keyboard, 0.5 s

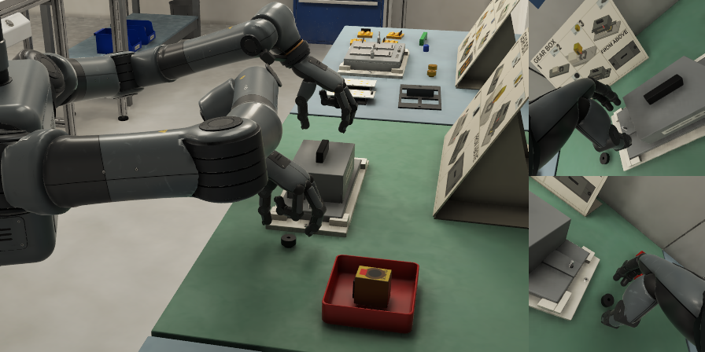R 39 619 1219, 0 100 0, 93 0 -36, 63, tips 17 7 124, 27 86 125, 6 86 125, -13 41 67. L 117 553 1521, 2 100 0, -98 2 18, 58, tips 17 -9 123, 27 -84 125, 6 -84 125, -13 -41 65. Base. Camera 666, 0 40 92, 100 1 0

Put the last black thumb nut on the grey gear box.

L> d8 f16 w100 q4 j1 z2 ring 0 0 1
